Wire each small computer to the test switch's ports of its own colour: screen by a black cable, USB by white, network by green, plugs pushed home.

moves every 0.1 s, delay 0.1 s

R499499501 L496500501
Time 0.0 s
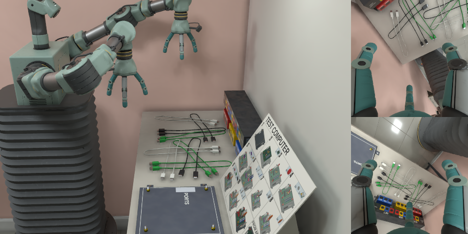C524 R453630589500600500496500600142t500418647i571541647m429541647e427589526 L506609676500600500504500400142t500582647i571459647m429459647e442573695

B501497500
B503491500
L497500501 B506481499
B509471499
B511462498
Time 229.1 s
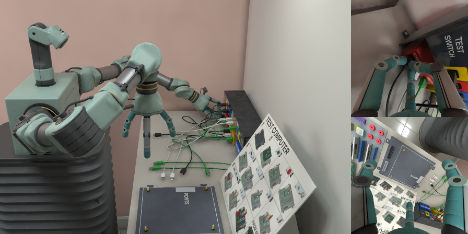C524 R480627494500600500498500600142t500418647i571541647m429541647e444593438 L556693692581558504558419502014t500508641i517495645m482494645e443630689

L455487499499498506500t500509503i502496501m500497501
L453491497499491508500t500505502i500499501
L458493494498483508500t500503501
L463492491498474507500
L464491489498468508500
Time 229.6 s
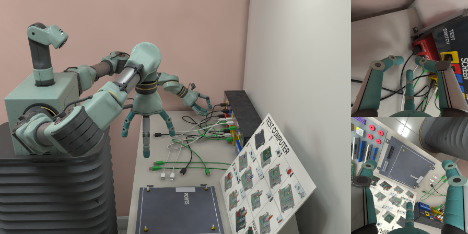C524 R479627494500600500498500600142t500418647i571541647m429541647e444593438 L538689692576565510564424508029t500522646i520489647m480489646e428626697

L463490486497465508500
L463491484495464509500
L463492482493463510500e522483489
L464493481492463510500
L466493481492463510500
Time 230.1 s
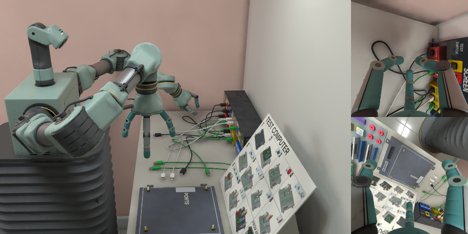C524 R480627494500600500498500600142t500418647i571541647m429541647e444593438 L522686687555574538559433545030t500523646i520489647m480489646e429623696

L468495481491463508500
L470496480491463507500
L471496479491463505500
L471497478492462504500
L472497478492462503500
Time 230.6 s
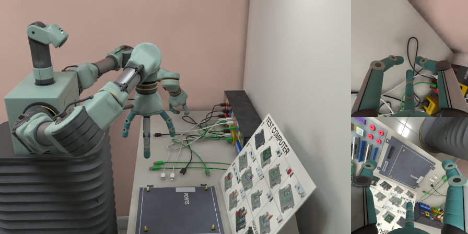C524 R480627494500600500498500600142t500418647i571541647m429541647e444593438 L508684679521585549531447579030t500523646i520489647m480489646e439618691

L474498477493462502500
L476499477495462501500
L478500478497462500500
L481500478498462500500
L483501479499462500500
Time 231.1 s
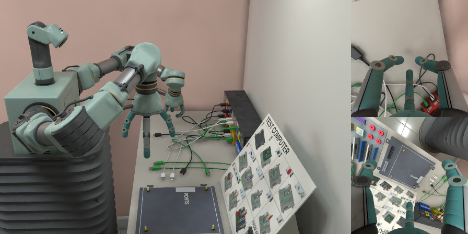C524 R480627494500600500498500600142t500418647i571541647m429541647e444593438 L496684670492589544482455588030t500523646i520489647m480489646e446617686

L485501479501462501500
L487502479503462503500e520502483
L490503480504463504500e520501482
L493504480505463506500
L495505481505464508500
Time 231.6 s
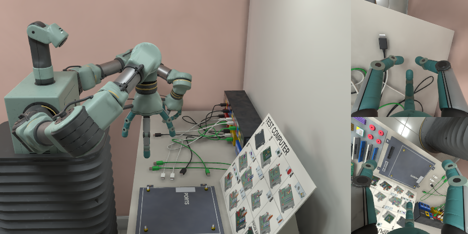C524 R480627494500600500498500600142t500418647i571541647m429541647e444592438 L489685660467588534439452563030t500523646i520489647m480489646e452619681

L497505482505464511500
L499506484505465513500
L501506486504467515500
Re502501501 L502506489504470516500e524509470
L503505491502474515500
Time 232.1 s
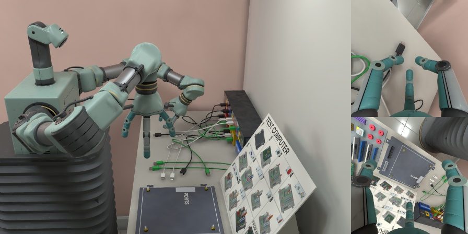C524 R480627494500600500498500600142t500418647i571541647m429541647e444593438 L487687653442579517425439525030t500523646i520489647m480489646e461624672

L503504493502479513500
L502503495501484509500
L500502496501489506500
L499500498500494503500
L499499499
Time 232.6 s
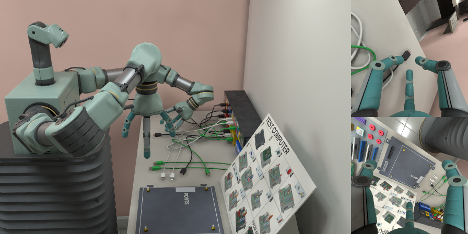C524 R480627494500600500498500600142t500418647i571541647m429541647e444593438 L489689649424565496435424498030t500523646i520489647m480489646e467627662

hold
hold
hold
L491503500501499500500
L484507499500498500500
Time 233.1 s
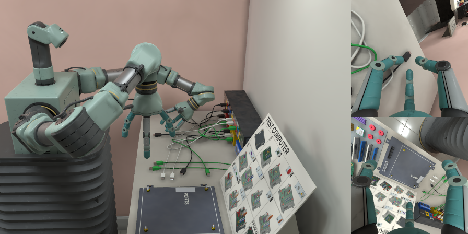C524 R480627494500600500498500600142t500418647i571541647m429541647e444593438 L489690648423564494436423495030t500523646i520489647m480489646e468627662

L478512499500497500500
L478513499500497500500
L483514500500498502500
L489513500500499504500
L495512499499499505500
